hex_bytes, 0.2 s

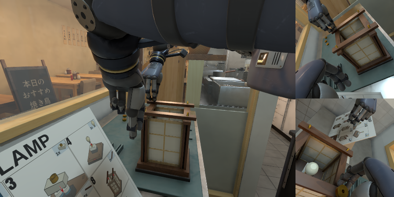R 27 141 589, 0 100 0, -41 0 -91, 17, tips 14 30 124, 25 61 126, 6 62 125, -10 43 56, -22 42 51. L -24 136 292, 0 100 0, -5 0 -100, 20, tips 15 -29 124, 24 -65 125, 6 -64 125, -10 -40 66, -21 -39 60. Base. Camera 380, 1 24 97, 100 -2 0

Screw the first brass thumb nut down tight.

8017F680280A7F9A5AFB4800800800800800800800800800800800800800800800800800800800800800C97800800800800800800800800800800800800800800800800800800
